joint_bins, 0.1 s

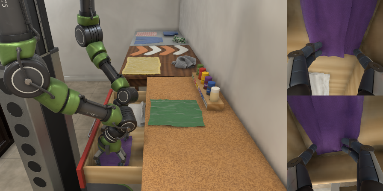R joints -40 -7 63 18 -90 24, 210 -70 730, 2 1 -100, 99 17 2, 64, tips 0 -57 145, 12 24 147, -12 23 147. L joints -33 -17 71 25 -85 33, 166 112 730, 2 0 -100, -98 -18 -2, 81, tips 0 57 145, 12 -40 146, -12 -41 146. Torso joints 815. Base. Camera 480 -663 1369, -20 87 -45, 98 21 -2

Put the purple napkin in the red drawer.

127 129 125 128 130 128 138 128 128 128 128 130 128 128 130 128 127 129 125 128 130 128 164 128 128 128 128 128 128 128 128 128 128 128 128 128
